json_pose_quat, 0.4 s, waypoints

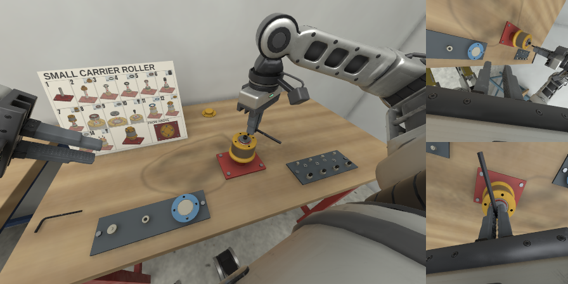R 340 -275 168, 0 0 -100, -30 95 0, 5. L 352 78 240, 0 -71 -71, 0 -71 71, 22. Base. Camera 113 -37 419, 64 -32 -70, -45 -89 0
{"right": {"position": [0.340, -0.275, 0.168], "rotation": [0.000, 0.152, -0.988, 0.002], "gripper": 0.005}, "left": {"position": [0.352, 0.078, 0.240], "rotation": [0.382, 0.924, -0.001, -0.001], "gripper": 0.022}, "base": [0.000, 0.000, 0.000]}

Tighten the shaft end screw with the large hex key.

{"right": {"position": [0.347, -0.273, 0.162], "rotation": [0.000, 0.172, -0.985, 0.002], "gripper": 0.000}, "left": {"rotation": [0.382, 0.924, -0.001, 0.000]}}
